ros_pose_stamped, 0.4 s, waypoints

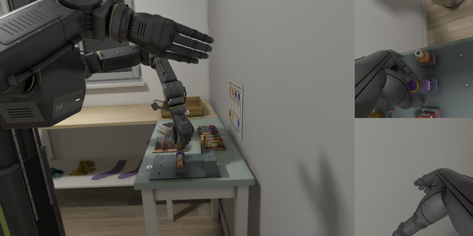R 522 -240 435, 72 66 -20, 60 -74 -29, 81, tips 13 -10 103, 18 89 104, 3 90 105, -11 90 102, -24 88 86. L 473 68 83, -17 25 -95, -53 79 30, 18, tips 13 -18 105, 13 -60 105, 6 -37 62, -8 -34 55, -18 -33 50. Base. Camera 508 -695 398, -4 96 -27, 100 3 -6
right_pose: {position: {x: 0.5221, y: -0.2402, z: 0.4346}, orientation: {x: -0.755, y: -0.172, z: -0.549, w: 0.314}}
right_gripper: {position: 0.0806}
right_thumb: {thumb_x: 0.0125, thumb_y: -0.0104, thumb_z: 0.1033}
right_index: {index_x: 0.0178, index_y: 0.0890, index_z: 0.1043}
right_middle: {middle_x: 0.0033, middle_y: 0.0896, middle_z: 0.1053}
right_ring: {ring_x: -0.0106, ring_y: 0.0899, ring_z: 0.1022}
right_little: {little_x: -0.0236, little_y: 0.0879, little_z: 0.0858}
left_pose: {position: {x: 0.4726, y: 0.0678, z: 0.0831}, orientation: {x: 0.286, y: -0.946, z: -0.147, w: 0.045}}
left_gripper: {position: 0.0178}
left_thumb: {thumb_x: 0.0127, thumb_y: -0.0182, thumb_z: 0.1048}
left_index: {index_x: 0.0129, index_y: -0.0604, index_z: 0.1051}
left_middle: {middle_x: 0.0056, middle_y: -0.0367, middle_z: 0.0620}
left_ring: {ring_x: -0.0080, ring_y: -0.0341, ring_z: 0.0551}
left_little: {little_x: -0.0177, little_y: -0.0327, little_z: 0.0501}
base: {forward: 0.0000, left: 0.0000, turn_left: 0.000}

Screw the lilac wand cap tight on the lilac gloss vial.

right_pose: {position: {x: 0.5221, y: -0.2406, z: 0.4346}, orientation: {x: -0.755, y: -0.172, z: -0.549, w: 0.314}}
left_pose: {position: {x: 0.4739, y: 0.0661, z: 0.0839}, orientation: {x: 0.731, y: -0.667, z: -0.099, w: 0.104}}
left_gripper: {position: 0.0180}
left_thumb: {thumb_x: 0.0128, thumb_y: -0.0180, thumb_z: 0.1048}
left_index: {index_x: 0.0128, index_y: -0.0601, index_z: 0.1059}
left_middle: {middle_x: 0.0056, middle_y: -0.0369, middle_z: 0.0617}
left_little: {little_x: -0.0175, little_y: -0.0327, little_z: 0.0503}
base: {forward: -0.0001, left: 0.0001, turn_left: 0.000}
